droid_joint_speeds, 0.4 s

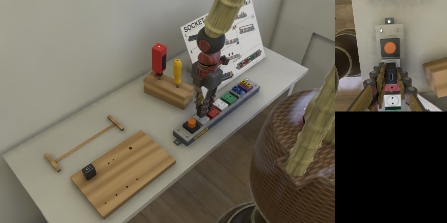R joints -29 7 47 110 0 16 -77, 372 192 97, 0 0 -100, 96 29 0, 23. Torso joints 260. Base. Camera -268 649 879, 62 -31 -72, -44 -90 0

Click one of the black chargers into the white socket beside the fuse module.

[0.00, 0.05, 0.03, -0.03, 0.00, -0.04, 0.00, 0.90, 0.000, 0.000, 0.000, 0.000]
